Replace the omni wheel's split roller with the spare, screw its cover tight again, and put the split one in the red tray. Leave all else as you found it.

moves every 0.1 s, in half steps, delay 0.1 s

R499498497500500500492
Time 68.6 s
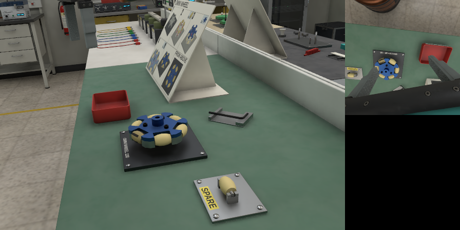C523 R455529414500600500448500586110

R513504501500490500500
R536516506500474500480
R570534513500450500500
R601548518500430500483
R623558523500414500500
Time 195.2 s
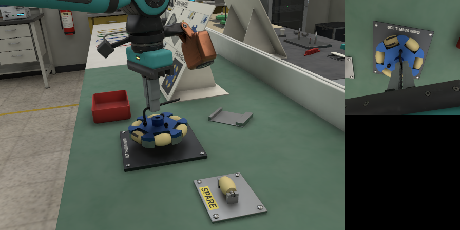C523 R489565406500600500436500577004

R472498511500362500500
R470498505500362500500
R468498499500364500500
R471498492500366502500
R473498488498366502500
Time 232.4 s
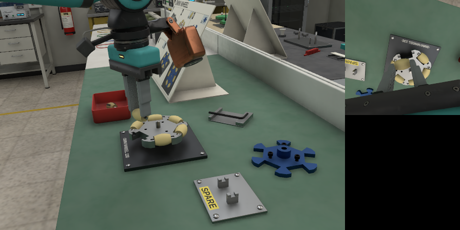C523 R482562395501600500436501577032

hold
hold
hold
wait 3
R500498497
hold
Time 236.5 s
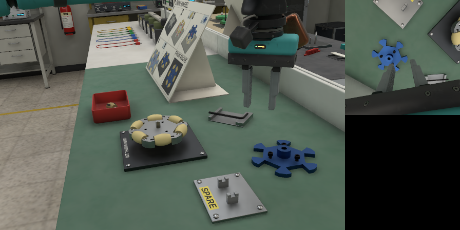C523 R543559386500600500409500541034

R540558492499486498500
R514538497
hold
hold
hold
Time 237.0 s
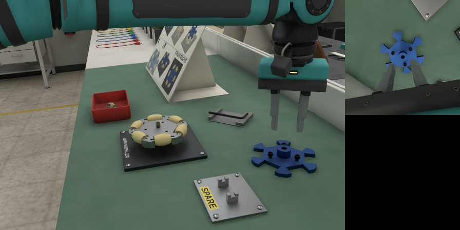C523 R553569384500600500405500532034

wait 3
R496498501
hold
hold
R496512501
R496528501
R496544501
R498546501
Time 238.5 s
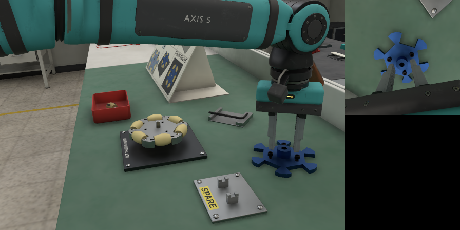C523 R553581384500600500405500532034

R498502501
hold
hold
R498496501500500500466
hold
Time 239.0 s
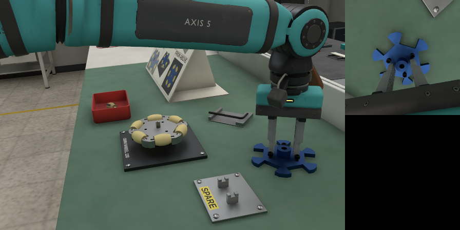C523 R553582384500600500405500532034

hold
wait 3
R497490499
R497478499
R497456499
R494434502
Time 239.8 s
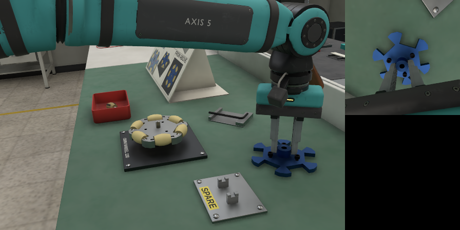C523 R553582384500600500405500532026

R483408506
R464390512
R429394522
R397412532
R371444543
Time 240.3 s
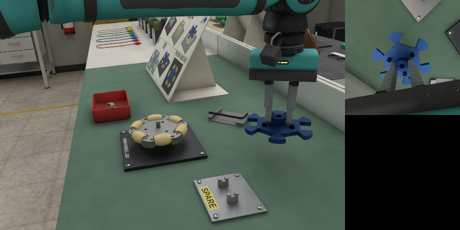C523 R548563386500600500405500532026

R358470548
R352490549
R351496547
R354498549
R360502547
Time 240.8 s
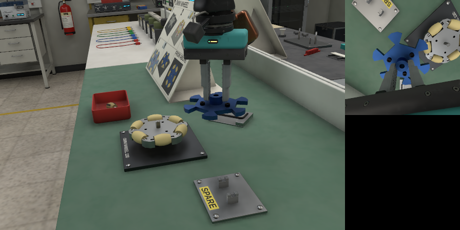C523 R522556395501600500405501532026

R377512541
R399522532
R431532521
R458536512
R481524506
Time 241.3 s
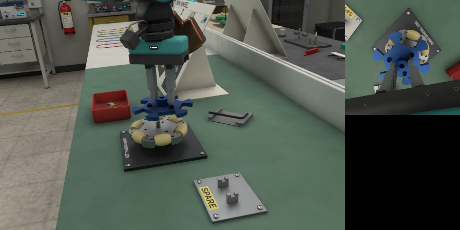C523 R493560404501600500405501532026

R492512501
R497500499
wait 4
R499496498
hold
hold
R501504497
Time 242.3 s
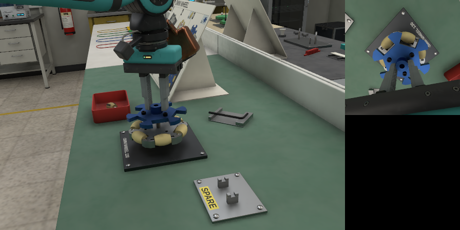C523 R491564405500600500405500532026

R501512497
R501518497
R499518498
R497518499
R497518499
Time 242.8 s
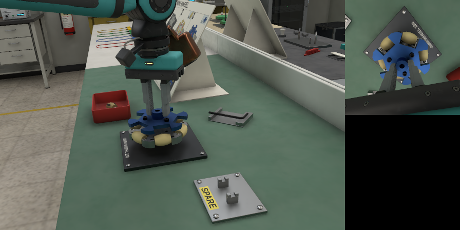C523 R492567405500600500405500532026

R498522501
R498526501
hold
hold
hold
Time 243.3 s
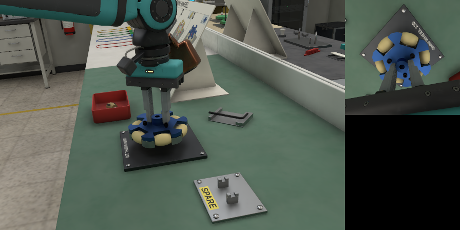C523 R491571405500600500405500532026

R499496498502500499510
R499496498502500499508
hold
hold
hold
hold
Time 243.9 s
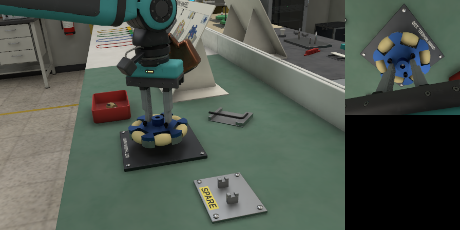C523 R491571405500600500405500532034

R503474501500492500500
R513450506500480500500
R543436522500456500500
R578444540500432500500
R613464557500414500500
R630482567500404500500
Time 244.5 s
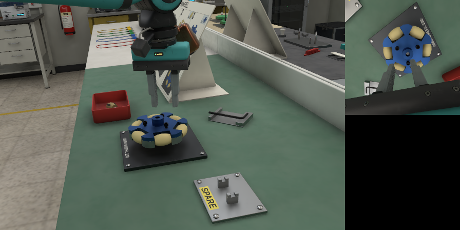C523 R498562408500600500400500510034

R638494571500400500500
R638502570500400498500
R626518563501406498500
R610532553501416498500
R576546538500432500500
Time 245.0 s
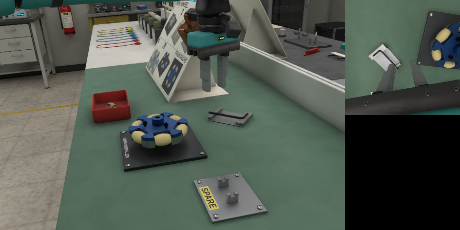C523 R526561423500600500419500441034

R547548523500448500500
R519534510499468498500
hold
R500502500
hold
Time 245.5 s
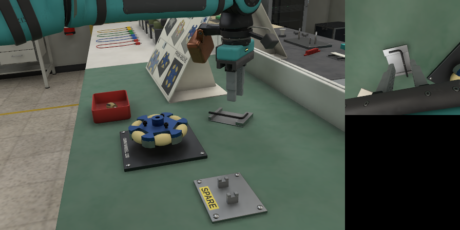C523 R537569428500600500446500416034

hold
hold
R497516499500502500486
R496534500500502500482
R496552500
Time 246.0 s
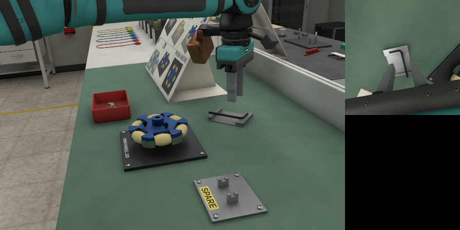C523 R537570428500600500446500416029

R497558499
R497552499
R499542498
R497528499
R499520498
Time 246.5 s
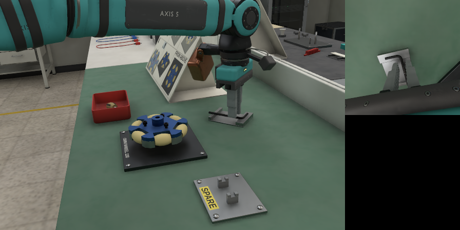C523 R537582429500600500445500416016

hold
hold
hold
hold
R499498498502500499484
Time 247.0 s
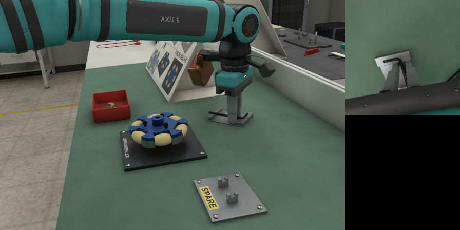C523 R537584429500600500445500416016

hold
hold
hold
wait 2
R497480499498500501500
R497460499497500502500
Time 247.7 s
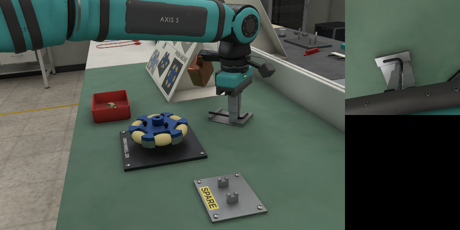C523 R537584429500600500445500416005

R495434496492498505500
R490414492487498509500
R473396480480498513500
R449388468476498515500
R413402449473496517500
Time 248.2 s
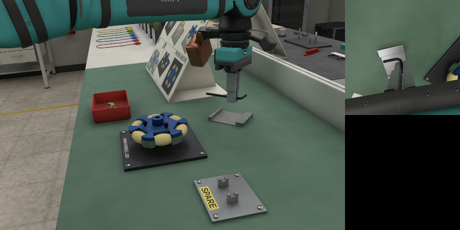C523 R534569427495600492447490416005

R385426433471496518500
R365458423469496519500
R358478418469496519500
R356490416467496520500
R356494418469496518500
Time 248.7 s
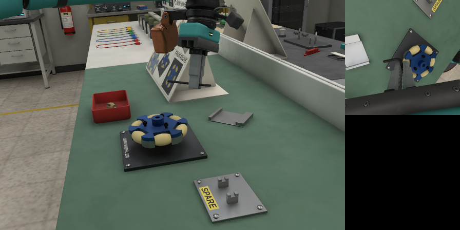C523 R512557414484595473451468418005

R365498423472498519500
R380504431475498517500
R405512446480498514500
R432518460483498510500
R461516479
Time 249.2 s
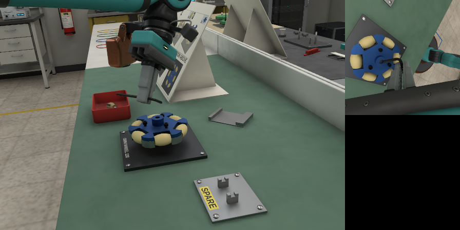C523 R483558398474584453459446426005

hold
hold
R498498496
hold
hold
hold
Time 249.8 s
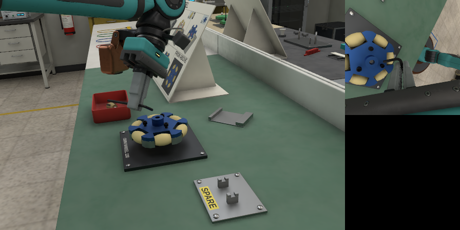C523 R480560396472582450460443428005

R499510498500500500508
R499522498
R499532498
R499532498
R499526498
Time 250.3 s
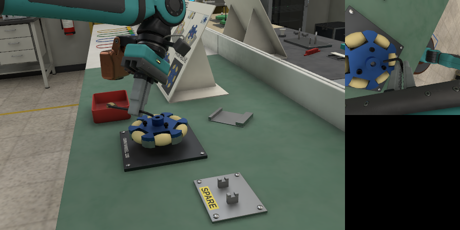C523 R480563396472582450460443428006

R500518500502500499500
R503506505510500494500
R506496510521500488500
R505488513528500485500
R507486512530500484508
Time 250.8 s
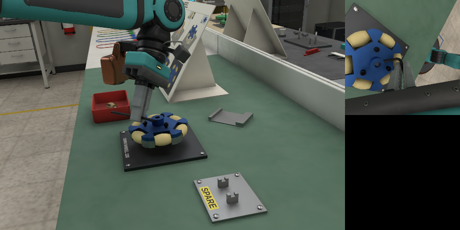C523 R481567397475586456458449425006

R507488512530500484500
R507488512530500484500
R504488511531500483500
R505488513531500482500
R507490512530500483500
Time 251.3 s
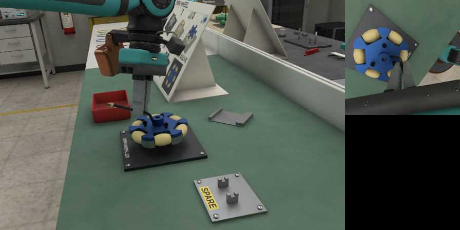C523 R482565400487596476453473416006

R508492514530500483500
R507492512530500483500
R506494510530500483500
R504494507521500488508
hold
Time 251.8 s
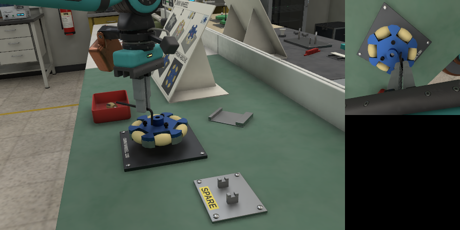C523 R484563403498600498451497413005

hold
hold
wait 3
R498494497500500500490
R497488495
R495476496500504500500
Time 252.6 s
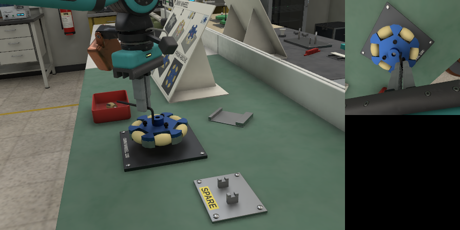C523 R484563403500600500451500413004

R491466500500508500500
R479470512500514500500
R469480518500514500500
R472490515500510500500
R484494508
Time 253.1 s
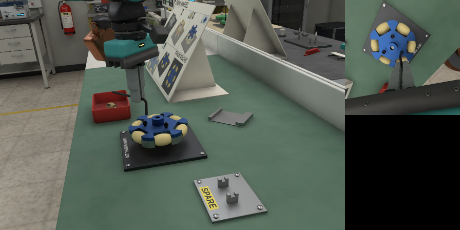C523 R481558405500600500445500417004

hold
hold
hold
R499512498499498498500
R499524498499494498500
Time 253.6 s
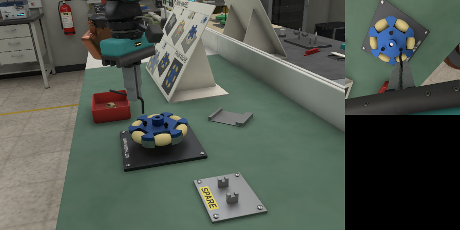C523 R480558406500600500444500417004

R499528498
R499522498
R499516498502504499500
R500514500502510499500
R498510501500510500500
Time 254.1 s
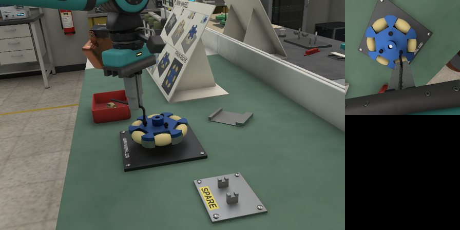C523 R480563406501600500445500417004

hold
hold
hold
R499496498501496502500
R499488498501492502500
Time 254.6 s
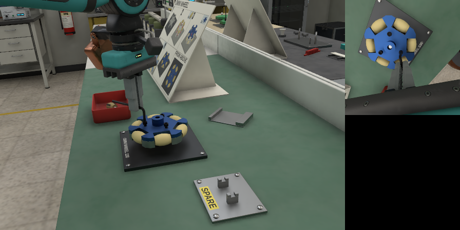C523 R480564406501600499442500419004

R498488497501492502500
R498494497502494499500
R499504498502502499500
R500510500500508500500
R500508500500508500500
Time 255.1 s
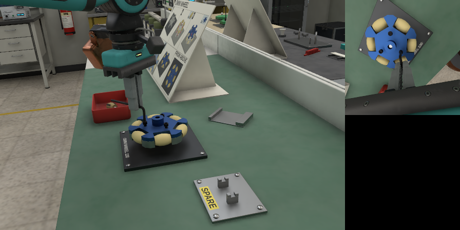C523 R480563406500600500445500417004

hold
hold
hold
R503502505500546500500
R509500509500590500500
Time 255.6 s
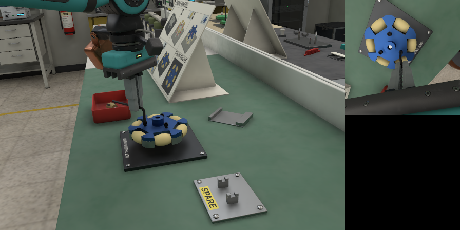C523 R480564406501600500442500419004

R514498512500624500500
R519498509501630501500
R521498503503634499500
R523498500501636498500
R523498495500638498500
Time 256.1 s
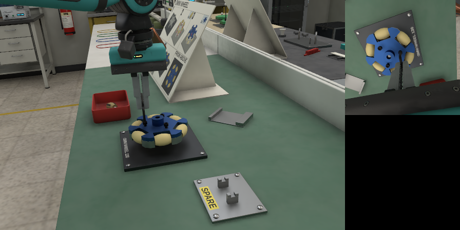C523 R484564408499600500400499497004

R523500490500638500500
R520500484500638500500
R515498481499638498500
R512498477499638498500
R507498475498638499500
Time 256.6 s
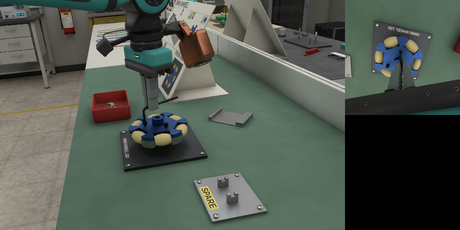C523 R488564405499600501448499586004

R502500472499638502500
R496500474498638502500
R490498476498638502500
R486498478498636500500
R481498482498634501500
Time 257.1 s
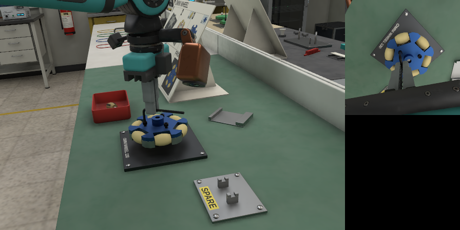C523 R489564401500600501540499592004

R478498483500632503500
R476498488500632503500
R475500491501632503500
R473498499499632502500
R475498504500632502500
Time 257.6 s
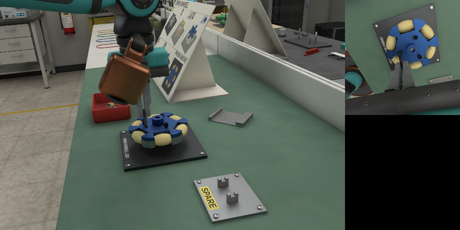C523 R484564397500600501600499504004

R476498509500632502500
R480498511501614502500
R488500508503574501500
hold
hold
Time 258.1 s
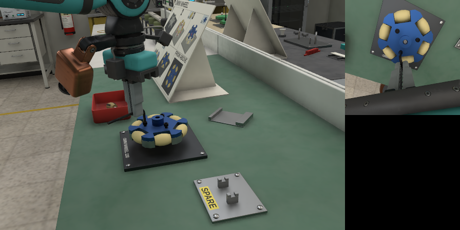C523 R480564399501600500572500430004

hold
hold
R500492497500484500500
R504486496500464500500
R509484492500428500500
R515488490502400499500
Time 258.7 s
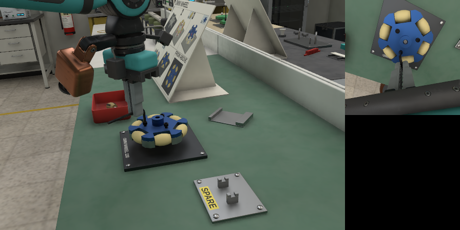C523 R480564399500600500574500432004

R518494491502380499500
R523498496499370498500
R523498501500368498500
R522498505500366498500
R519498509500366498500
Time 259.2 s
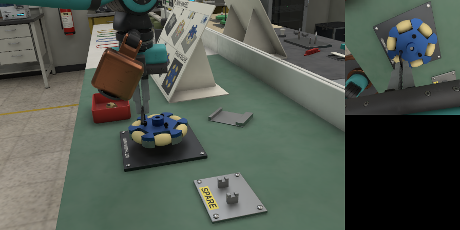C523 R485562398499600501599500517004

R516496513501366498500
R513498516501366498500
R510498518500366500500
R505498523500362500500
R501496523502362499500
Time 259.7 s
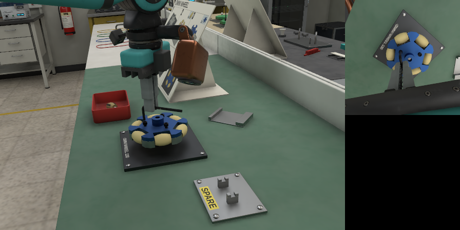C523 R489562401499600500537500593004

R494498523502360500500
R489498522502360500500
R485498519502360499500
R483496516503360499500
R479496513500360500500
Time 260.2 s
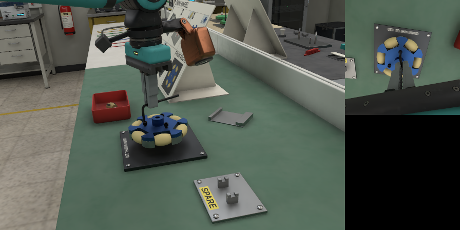C523 R488562406499600499437500578004

R476498509500362500500
R475498503500364500500
R474498496500366500500
R476496493500366500500
R478498488500366500500
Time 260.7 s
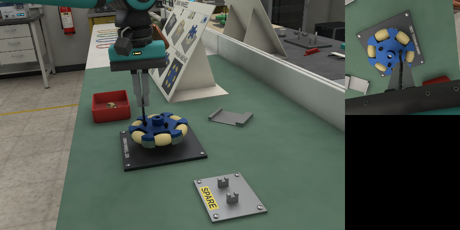C523 R484562408500600499400500494004

R480498484499366502500
R483498482499372502500
R487498482500390500500
R493500486500412500500
R495502489500440500500
